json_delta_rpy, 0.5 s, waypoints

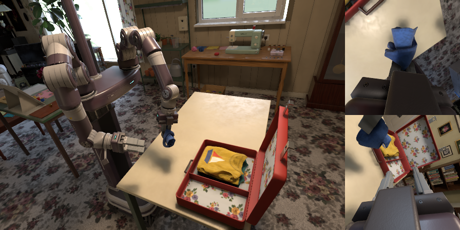R 409 -261 232, 87 39 -29, 39 -23 89, 50. L 432 -98 177, -14 -22 -97, -69 -68 25, 13. Base. Camera 854 -727 770, -42 73 -54, 89 44 -11

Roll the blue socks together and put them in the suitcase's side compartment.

{"right": {"position": {"x": 1.2, "y": -41.5, "z": 15.8}, "rotation": {"roll": 14.6, "pitch": 9.7, "yaw": -11.3}}, "left": {"position": {"x": -7.5, "y": -49.7, "z": -2.2}, "rotation": {"roll": 0.5, "pitch": 0.9, "yaw": 13.8}, "grip": 0.11}}
